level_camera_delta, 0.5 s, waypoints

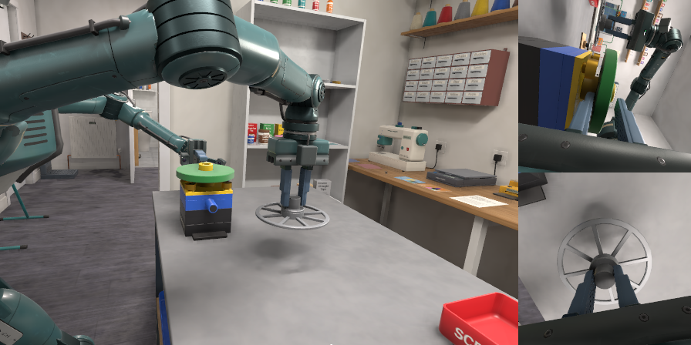R 80 189 604, -1 100 0, 94 1 34, 26. L -136 177 808, 34 -1 -94, 1 -100 1, 30. Base. Camera 323, 1 22 97, 100 -6 0

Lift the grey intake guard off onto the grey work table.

R576565442500500500474 L500505500500500500500 B500500500
